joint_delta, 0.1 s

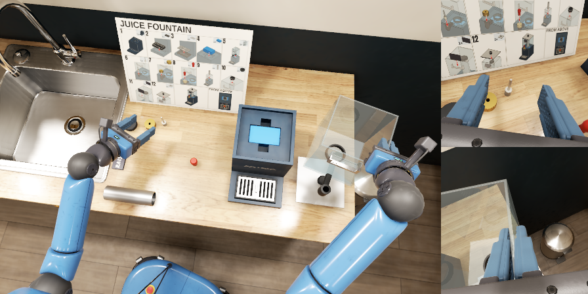R joints 16 45 72 13 -69 164, 809 -381 285, 76 -1 -64, 0 -100 1, 8. L joints 12 6 102 24 -52 153, 647 264 139, 85 -15 -50, -17 -99 0, 64. Torso joints 792. Base. Camera 434 -123 992, 28 15 -95, 42 -91 -2

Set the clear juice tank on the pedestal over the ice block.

R503502497508501502492 L498500499498501502500 B486526478
